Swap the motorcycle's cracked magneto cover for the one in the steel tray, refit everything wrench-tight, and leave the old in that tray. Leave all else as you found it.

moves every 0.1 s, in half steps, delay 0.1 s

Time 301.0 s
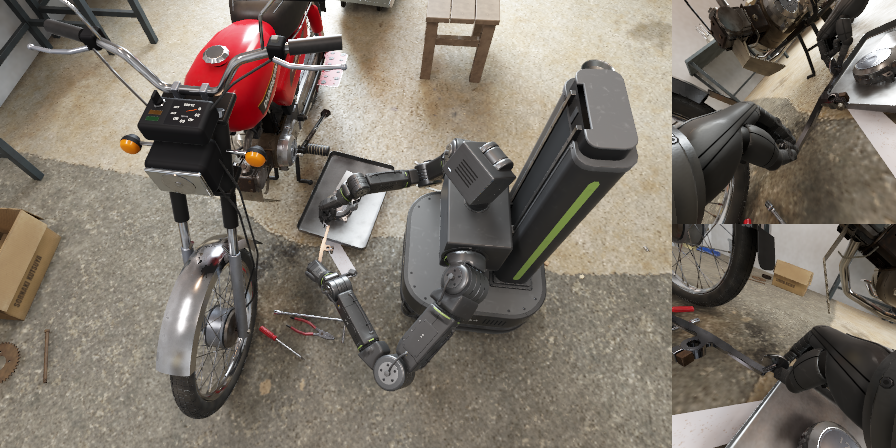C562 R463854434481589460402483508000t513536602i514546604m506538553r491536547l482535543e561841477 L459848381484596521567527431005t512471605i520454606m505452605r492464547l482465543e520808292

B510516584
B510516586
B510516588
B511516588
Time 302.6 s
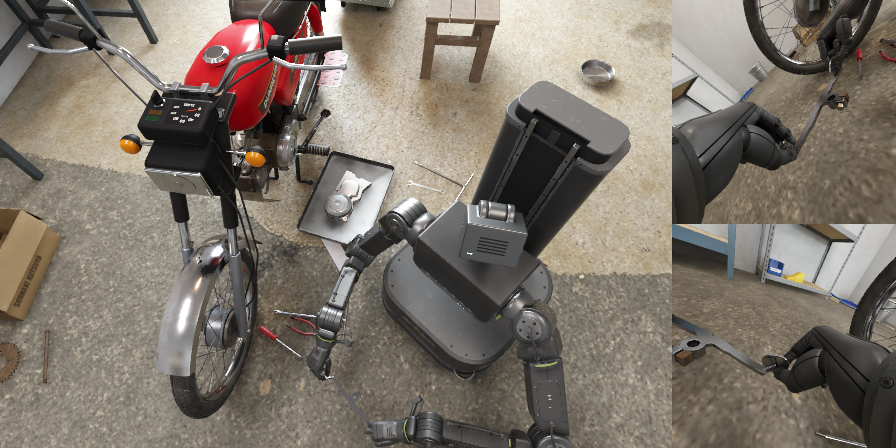C562 R466854299518589459429483431000t513536602i514546604m506538553r491536547l482535543e498841399 L504848261473596502596527506005t512471605i520454605m505452605r492464547l482465543e613808249

B503504522
B502502513
hold
hold
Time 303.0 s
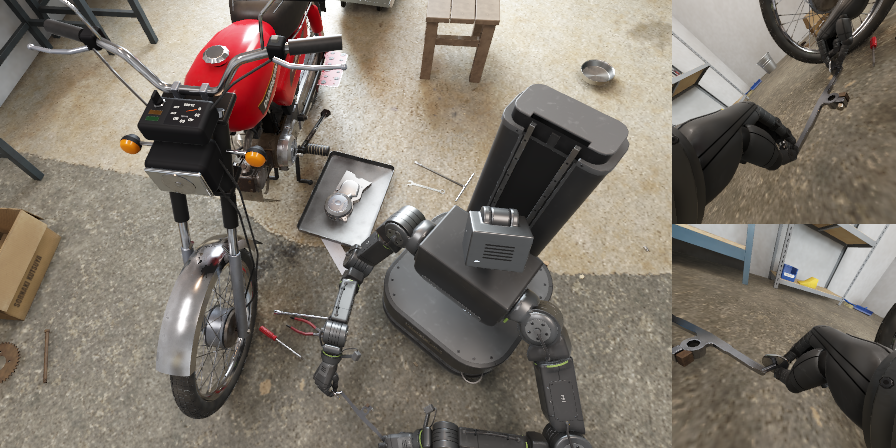C562 R473854287521590461435483426000t513536602i514546604m506538553r491536547l482535543e496841391 L513848252473596499595527514005t512471605i520454605m505452605r492464547l482465543e622808249

R500500500 L500500500
R502514501 L502516501
R502532501502500501500i513452449 L503534500502500501500
R503554503 L504558501
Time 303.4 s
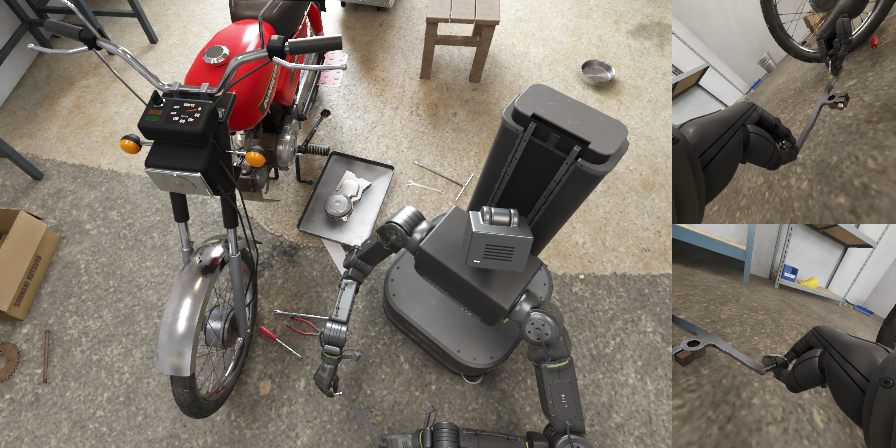C562 R473854287521589461436482426000t513536602i514546604m506538553r491536547l482535543e496841391 L513848252473596499595527514005t512471605i520454605m505452605r492464547l482465543e622808250

R504570501502500504500 L504576501503500503500
R506578502e514506512 L506586502
R506582502502500504500e509504511 L506590500502502504500
R505582504e502500510 L504588501
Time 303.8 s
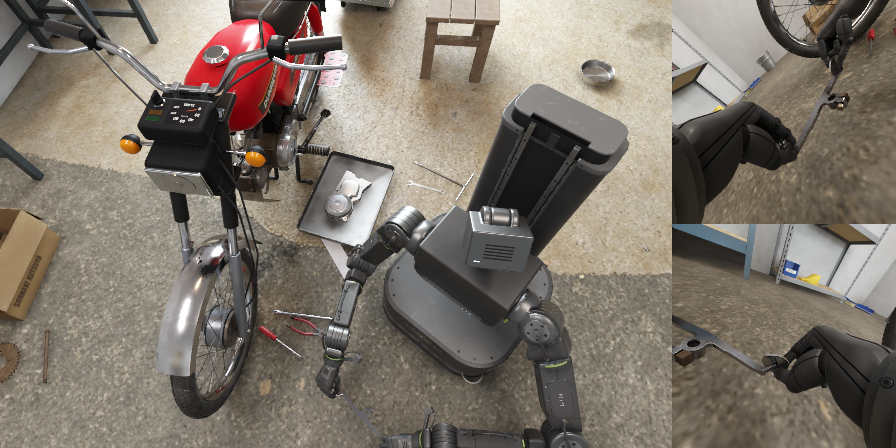C562 R473865287520590462436482425000t513536602i514546604m506538553r491536547l482535543e499842393 L514860252472596501595527515005t512471605i520454605m505452605r492464547l482465543e622813252

R506580502503500503500e505502504 L504586501502502504500
R503568503e500500500 L506574502
R503552503i513452449e501500498 L504558501502500501500
R502534501502500501500e501500498 L503538500
